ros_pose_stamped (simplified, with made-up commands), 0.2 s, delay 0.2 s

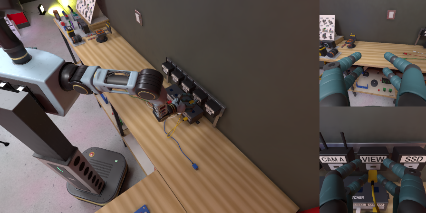R 324 -667 1037, 75 -63 -21, -64 -77 0, 41, tips 19 -29 131, 19 29 131, -19 14 129, -19 -15 130. L 397 362 1123, 83 -52 -21, -53 -85 0, 44, tips 19 30 131, 19 -30 131, -19 -30 131, -19 30 131. Base. Camera -380 -666 1852, 60 16 -79, 25 -97 0
right_pose: {position: {x: 0.3241, y: -0.6666, z: 1.0366}, orientation: {x: 0.730, y: -0.265, z: 0.592, w: 0.215}}
right_gripper: {position: 0.0409}
right_thumb: {thumb_x: 0.0186, thumb_y: -0.0286, thumb_z: 0.1309}
right_index: {index_x: 0.0186, index_y: 0.0285, index_z: 0.1312}
right_middle: {middle_x: -0.0186, middle_y: 0.0145, middle_z: 0.1294}
right_ring: {ring_x: -0.0186, ring_y: -0.0152, ring_z: 0.1298}
left_pose: {position: {x: 0.3966, y: 0.3620, z: 1.1234}, orientation: {x: 0.747, y: -0.216, z: 0.604, w: 0.176}}
left_gripper: {position: 0.0444}
left_thumb: {thumb_x: 0.0189, thumb_y: 0.0302, thumb_z: 0.1308}
left_index: {index_x: 0.0186, index_y: -0.0304, index_z: 0.1310}
left_middle: {middle_x: -0.0186, middle_y: -0.0302, middle_z: 0.1313}
left_ring: {ring_x: -0.0186, ring_y: 0.0302, ring_z: 0.1309}
base: {forward: 0.0000, left: 0.0000, turn_left: 0.000}

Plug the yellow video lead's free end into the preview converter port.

right_pose: {position: {x: 0.3311, y: -0.6747, z: 1.0348}, orientation: {x: 0.729, y: -0.259, z: 0.596, w: 0.217}}
right_gripper: {position: 0.0408}
right_index: {index_x: 0.0186, index_y: 0.0286, index_z: 0.1307}
right_middle: {middle_x: -0.0186, middle_y: -0.0323, middle_z: 0.0855}
right_ring: {ring_x: -0.0186, ring_y: 0.0317, ring_z: 0.0859}
left_pose: {position: {x: 0.3966, y: 0.3619, z: 1.1235}, orientation: {x: 0.747, y: -0.216, z: 0.604, w: 0.176}}
left_thumb: {thumb_x: 0.0189, thumb_y: 0.0306, thumb_z: 0.1311}
left_index: {index_x: 0.0186, index_y: -0.0306, index_z: 0.1309}
left_middle: {middle_x: -0.0186, middle_y: -0.0302, middle_z: 0.1314}
left_ring: {ring_x: -0.0186, ring_y: 0.0301, ring_z: 0.1310}
